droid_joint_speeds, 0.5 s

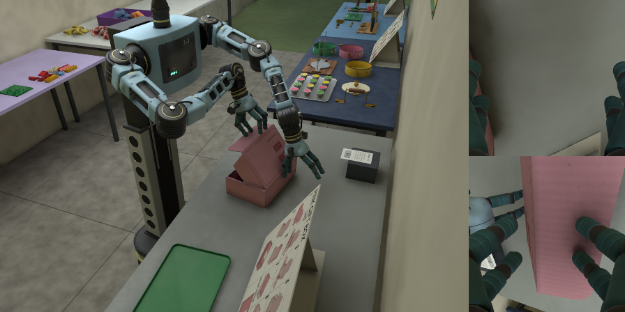R joints 68 16 -81 112 45 -100 -94, 436 17 221, 43 1 -90, -90 -2 -43, 50, tips 19 -33 131, 19 33 131, -19 33 131, -19 -33 131. L joints 82 0 -117 46 86 -53 -125, 630 33 91, 33 1 -95, 95 2 33, 112, tips 18 66 131, 19 -66 131, -19 -66 131, -19 67 131. Torso joints 768. Base. Camera 1048 -997 919, -47 68 -57, 83 56 -3

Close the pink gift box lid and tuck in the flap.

[-0.11, 0.00, -0.08, -0.18, -0.04, 0.19, -0.07, 0.56, 0.000, 0.000, 0.000, 0.000, 0.000, 0.000, 0.000, 0.000, 0.000, 0.000, 0.000, 0.000, 0.01, 0.02, -0.01, 0.04, -0.01, 0.00, 0.03, 0.00, 0.000, 0.000, 0.000, 0.000, 0.000, 0.000, 0.000, 0.000, 0.000, 0.000, 0.000, 0.000, 0.000, 0.000, 0.000, 0.000]
